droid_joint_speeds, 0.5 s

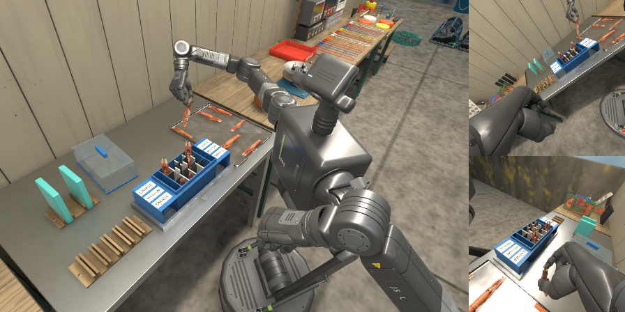R joints 91 88 -77 76 130 -100 -47, 325 -495 1087, -31 25 -92, 62 78 0, 12, tips 15 28 124, 15 64 125, 7 45 63, -10 43 56, -22 42 51. L joints -3 95 55 121 129 -91 -3, 260 300 1237, 0 0 -100, -65 76 0, 9, tips 15 -30 124, 16 -65 126, 6 -43 74, -10 -40 66, -21 -40 59. Torso joints 311. Base. Camera 460 552 1753, -24 -69 -68, -96 26 7

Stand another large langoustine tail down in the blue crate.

[0.25, -0.47, -0.02, 0.15, 0.11, -0.13, 0.25, 1.00, 0.000, 0.000, 0.000, 0.000, 0.000, 0.000, 0.000, 0.000, 0.000, 0.000, 0.000, 0.000, 0.000, 0.000, 0.000, 0.00, 0.01, 0.01, -0.01, 0.01, 0.00, 0.00, 0.90, 0.000, 0.000, 0.000, 0.000, 0.000, 0.000, 0.000, 0.000, 0.000, 0.000, 0.000, 0.000, 0.000, 0.000, 0.000, -0.004, 0.000, 0.000, 0.000]
